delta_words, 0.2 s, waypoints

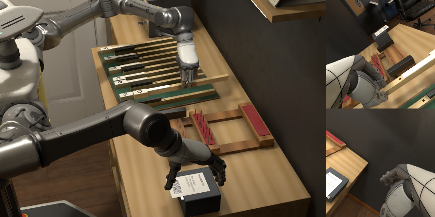R 63 864 807, 0 100 0, 97 0 23, 104, tips 9 -10 133, 25 112 135, 7 113 135, -11 113 131. L 69 1033 1441, 0 100 -1, -27 1 96, 7, tips 17 -39 134, 25 -63 136, 7 -63 135, -11 -45 61. Base. Camera 1152, -1 63 78, 100 1 0

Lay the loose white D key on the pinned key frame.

R left 1 down 1 tipaway 0 L right 34 down 1 near 43 tipnear 1 cw 1 tipright 1 close 7t502483494i499508497m499509496r500499500 B500500500
